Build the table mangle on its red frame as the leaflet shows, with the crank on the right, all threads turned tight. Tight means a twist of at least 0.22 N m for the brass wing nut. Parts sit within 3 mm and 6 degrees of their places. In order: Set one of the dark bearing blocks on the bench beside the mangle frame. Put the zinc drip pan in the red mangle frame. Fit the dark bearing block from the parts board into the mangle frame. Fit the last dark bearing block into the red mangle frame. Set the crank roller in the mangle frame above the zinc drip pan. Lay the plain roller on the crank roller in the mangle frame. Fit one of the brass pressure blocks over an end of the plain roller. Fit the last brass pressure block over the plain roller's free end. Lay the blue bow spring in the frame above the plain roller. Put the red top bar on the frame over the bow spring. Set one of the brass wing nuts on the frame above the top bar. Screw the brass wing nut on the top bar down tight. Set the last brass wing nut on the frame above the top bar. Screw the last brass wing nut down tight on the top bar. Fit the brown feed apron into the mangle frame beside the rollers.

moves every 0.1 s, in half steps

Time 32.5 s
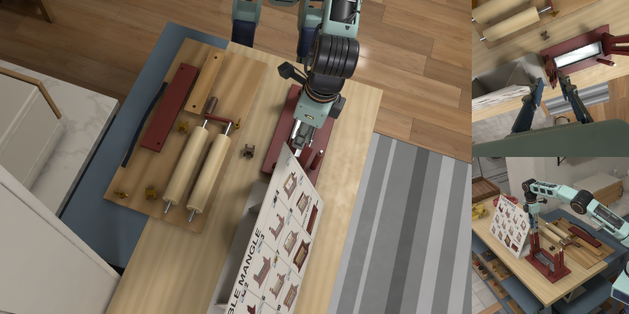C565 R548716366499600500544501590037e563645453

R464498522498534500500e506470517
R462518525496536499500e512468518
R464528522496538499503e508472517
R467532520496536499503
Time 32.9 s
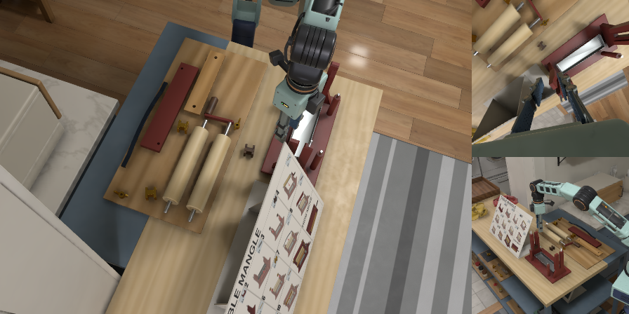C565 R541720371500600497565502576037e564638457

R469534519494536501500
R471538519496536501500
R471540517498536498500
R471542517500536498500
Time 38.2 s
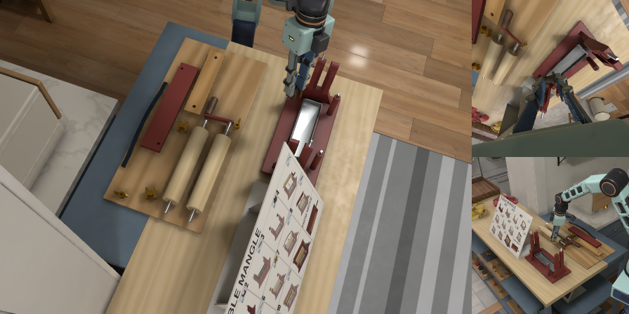C565 R549720403498597476578516561026e571608491

R541456536515468505500
R540460534517468504500
R538462535519468502500
R541466536519470502500
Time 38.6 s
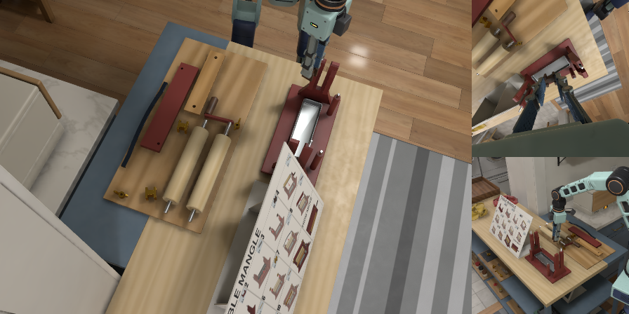C565 R557712411500599488560510580026e571606497

R546466539519468502500
R546472543515468503500
R548484543513468503500
R546510541509474502500
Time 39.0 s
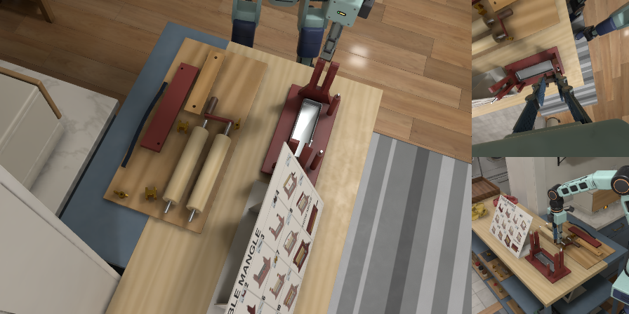C565 R568707420498600498539502592026e571604502

R538536533506482499500e513500505
R523544521
R510538508
R502522502500500500500
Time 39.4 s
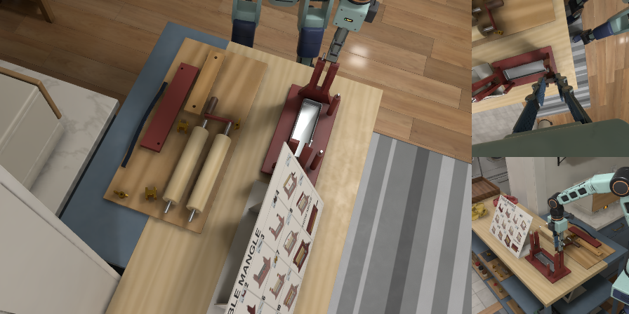C565 R572716424499600500534500594026e573604502

hold
hold
hold
hold
R496508499
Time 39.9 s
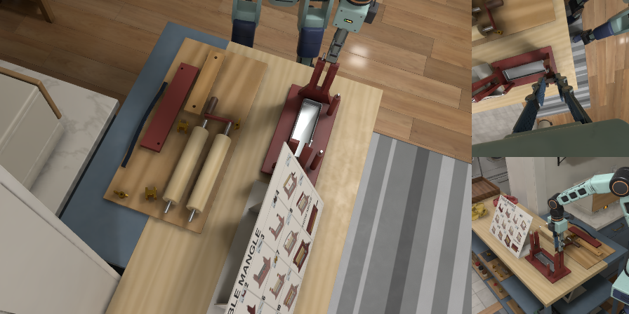C565 R572716424499600500533500594026e574604501

R494516499
R496520501
R498520500
R500530500
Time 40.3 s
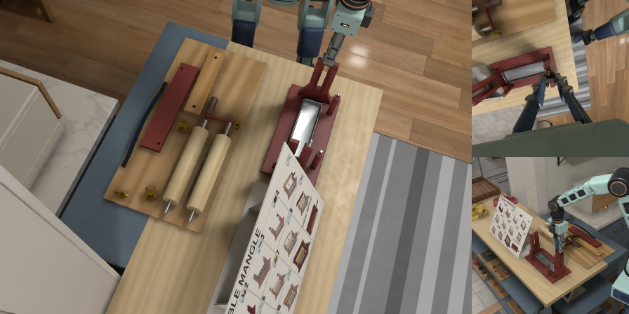C565 R571719424499600500533500594026e574605499

R500542500
R498550500
R498554500
R500556500
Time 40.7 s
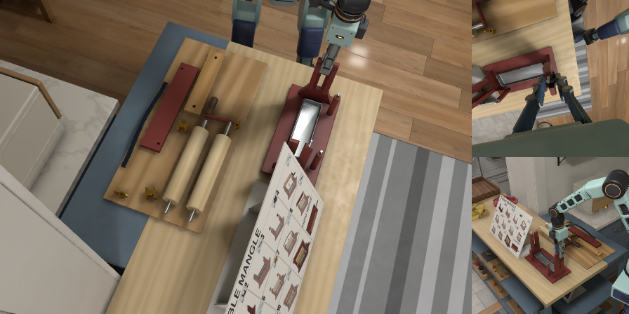C565 R571730424499600500533500594026e576608494

R500556502
R498556500
R498554500
R498548500
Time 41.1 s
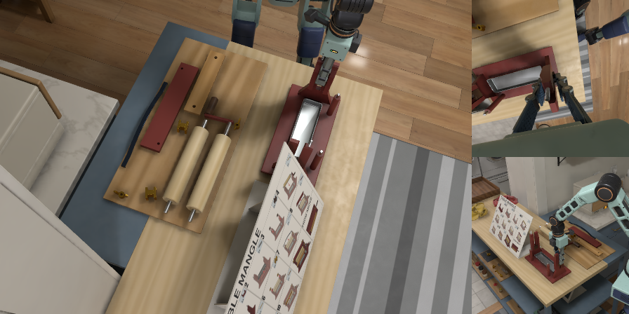C565 R571743424499600500533500594026e578612487

R498536500e512516481
R498526500
R498516500
R498508500
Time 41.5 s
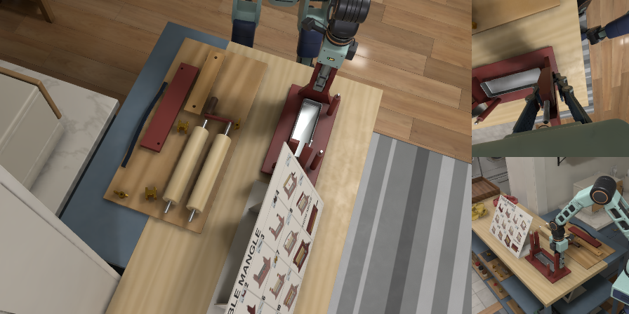C565 R571749424499600500533500594026e580615484

hold
hold
R498500500500500500511
hold
R500500500
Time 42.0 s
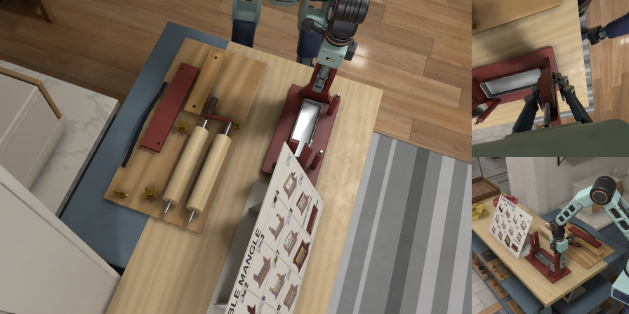C565 R571749424499600500533500594035e579615484

hold
hold
R500500500
hold
hold
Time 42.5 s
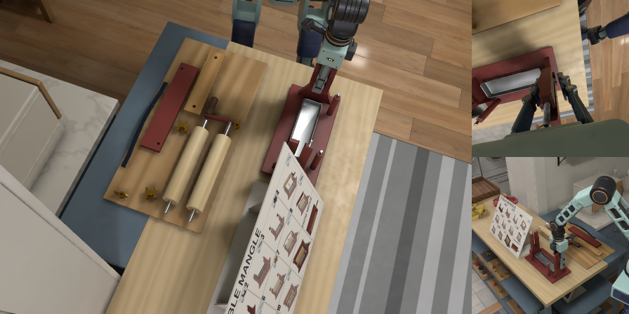C565 R571749424499600500533500594037e580615484

R500484500
R500462500
R502432500
R502410500
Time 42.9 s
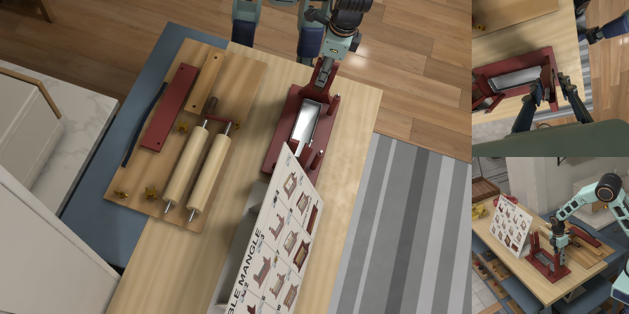C565 R571738424499600500533501594037e578611489

R500396500
R498392500500502500503
R492398493498514500500
R483414487494528501500
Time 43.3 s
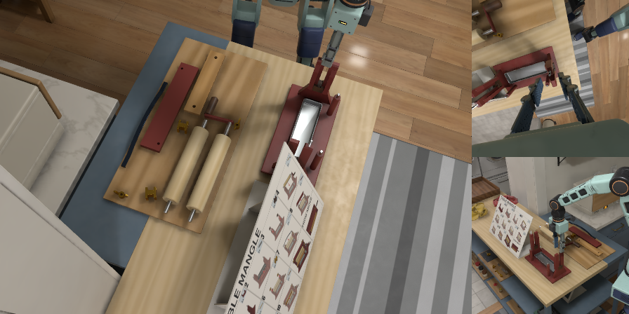C565 R570715423499600498540503592040e573605501

R465438473490534502500
R449464462485534499504e495496507
R439488456483532498500
R439506456481532498500
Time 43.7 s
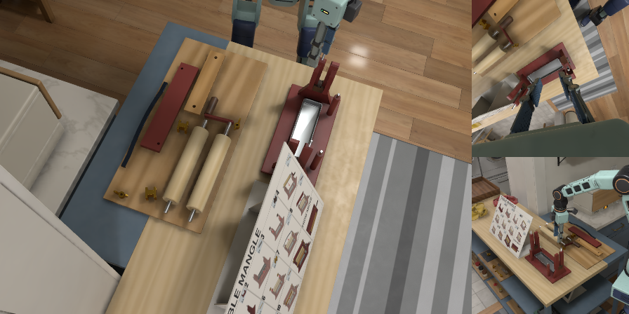C565 R560709416498599488559510580044e571603504

R437518455481534496500
R437524455480532494504
R437530455480534494500
R437534457483534496503
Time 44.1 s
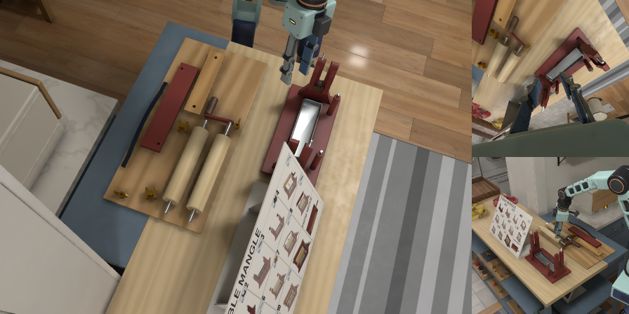C565 R545715405497596474580518557050e569605499

R437538455487536495500
R436540453490536494500
R437544455494536493500
R437548455498538492505
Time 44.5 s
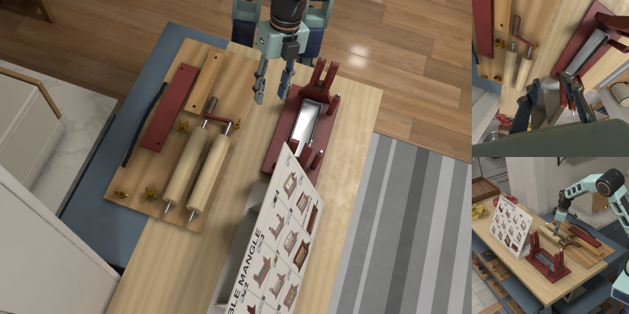C565 R531724395494595470594516532053e568611486

R437550455501538494500
R437550457501536494503
R438552459500536492500
R439552456498538492500e484560436
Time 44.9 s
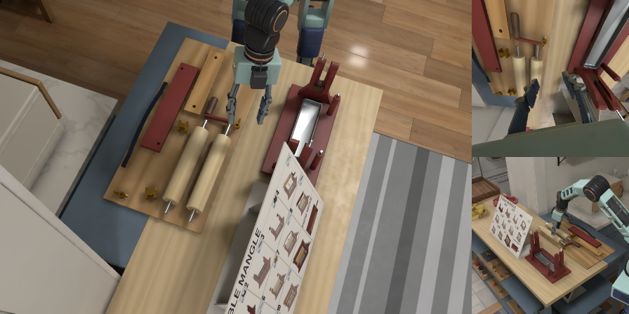C565 R518733387492596473599511508060e565623470

R441554456494538493500e481560443
R443554457490536492504e473556453
R444552461488534492500e469550460
R451550464489532494500
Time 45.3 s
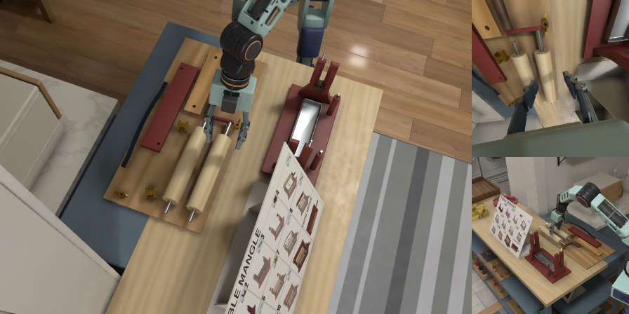C565 R504747376490595470597503477064e559636458

R467538472491524496500
R482526484493514495500
R492512493495506497500
R497504497498502500500
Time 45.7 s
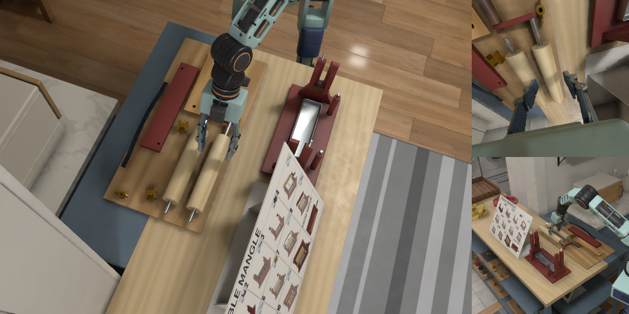C565 R500752373489594468594499467064e556641455

hold
hold
R498514498500500500495
R496530493500500502491
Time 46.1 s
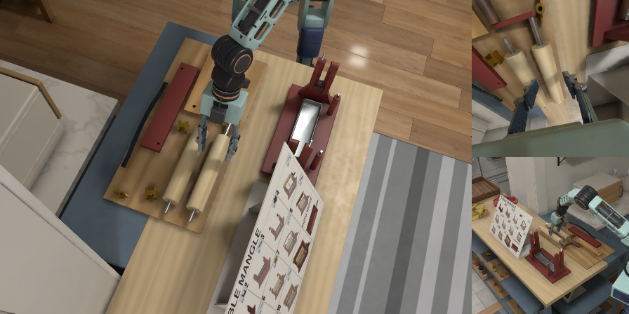C565 R500754373489594468594500467058e556642454

R496538491
R498536490500500502500
R496532491
R496528491
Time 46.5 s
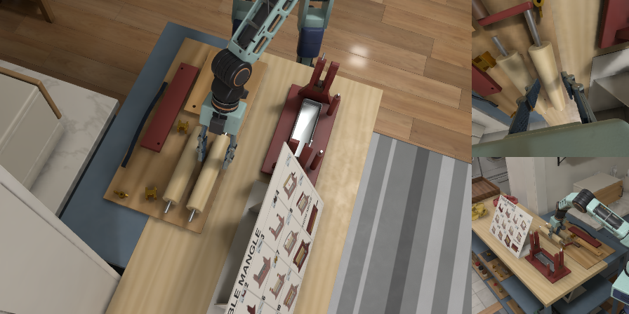C565 R499762370487594468594502467055e554648451

R496522493
R499514494
hold
hold
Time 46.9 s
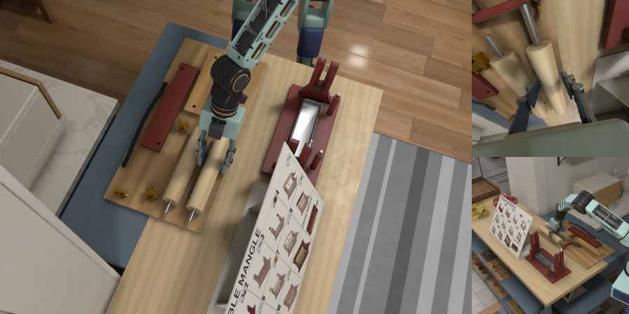C565 R499764369487594468594502467055e553651450

hold
R500500500500500500477
hold
hold
hold
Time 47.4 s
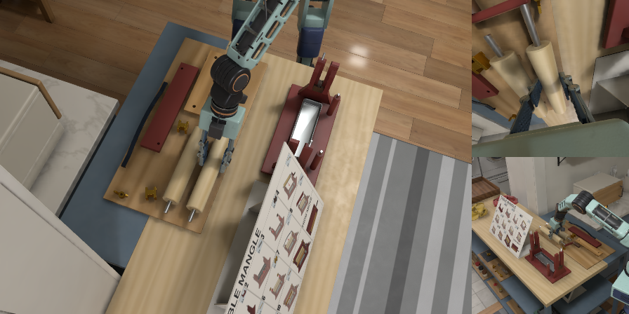C565 R499764369487594468594502467044e553651450

hold
hold
hold
hold
R500484500
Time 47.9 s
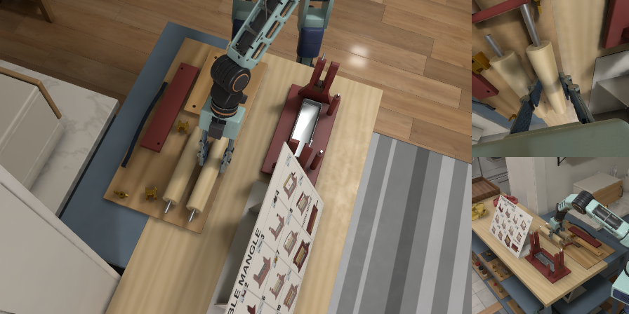C565 R499764369487594468594502467043e553651450

R500466500
R500434500
R505410503498500498500e517456521
R516396507497500497500
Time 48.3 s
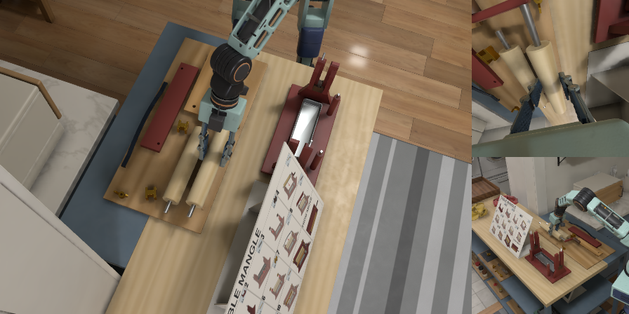C565 R499752370488594468594501467043e556644453

R525392513497500497500
R536396516
R544396521498500498500
R548402524499500496500
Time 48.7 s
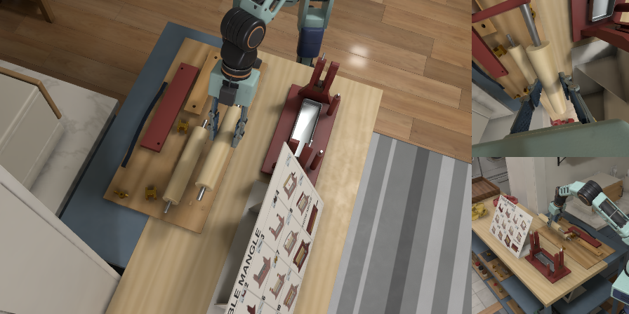C565 R507730373490594466594498467043e562630463

R553404527499500496500
R560408530e539450555
R564412531500500498500e539454557
R567418532499500496500e531456559
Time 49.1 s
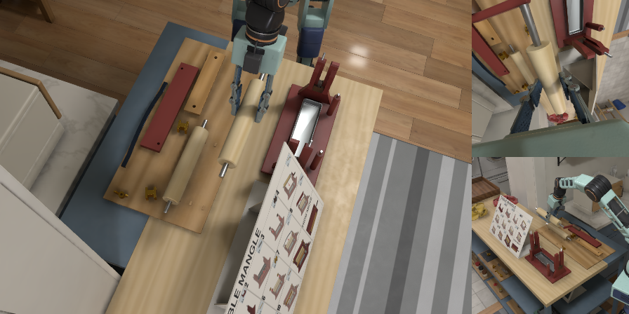C565 R519710380492594466594496466043e569619475

R569422534501500496500
R576428538501500496500
R582434539501500494500
R588448544499498494500
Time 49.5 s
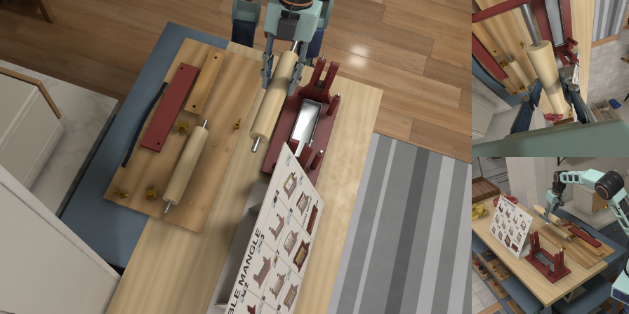C565 R533697387495594466594493466043e574610490

R590464546499498494500
R592494547498498492500
R587528542498500492500
R569562534496500493500
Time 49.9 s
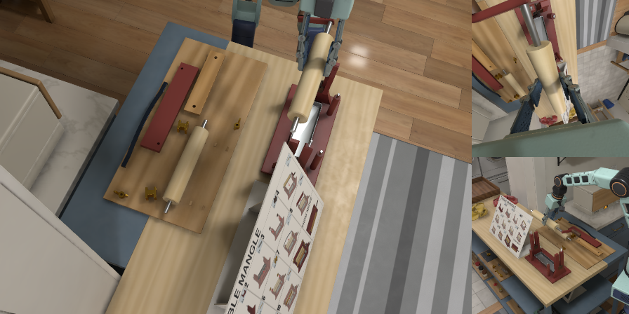C565 R553693397500593464593487467043e575604505

R548584524497498495500e515502501
R528594516
R514588509500500498500
R505566503
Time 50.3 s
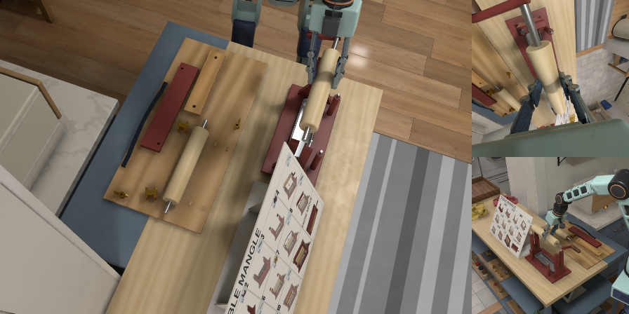C565 R563714401503593463593484467043e578605502

R500542502
R498518502
hold
hold
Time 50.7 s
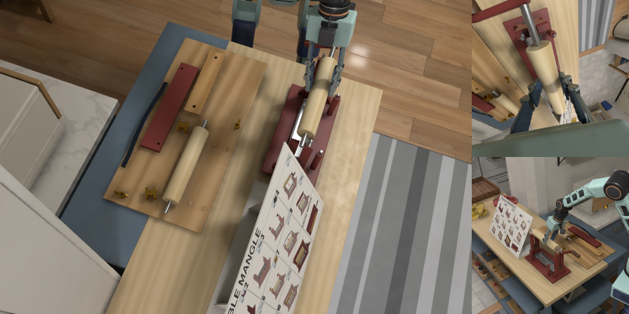C565 R563720401504593463593483467043e579607499

R500496500
R500500500
R500508502
R499514504498500500500
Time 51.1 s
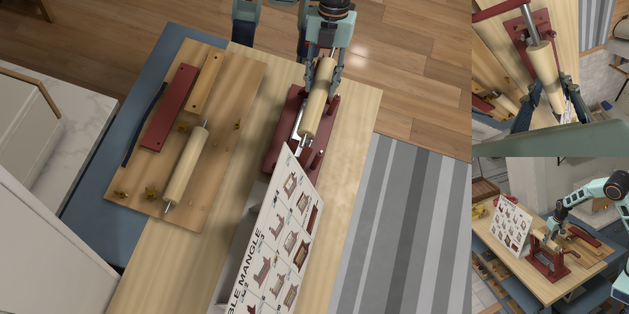C565 R563721401504593463593483467043e579607498

R498516502
R500518502
R500528500
R500538502
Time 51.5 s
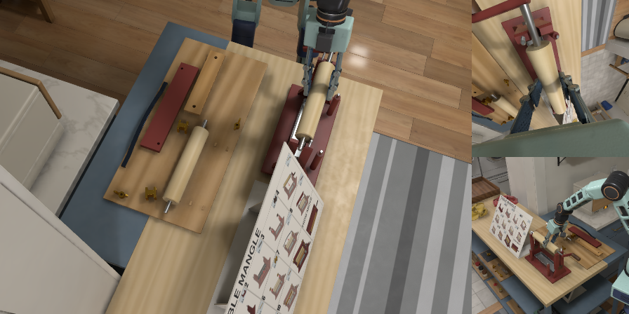C565 R563725402503592462593483467043e579608495

R500548502
R500554502
R498554500
R498554502
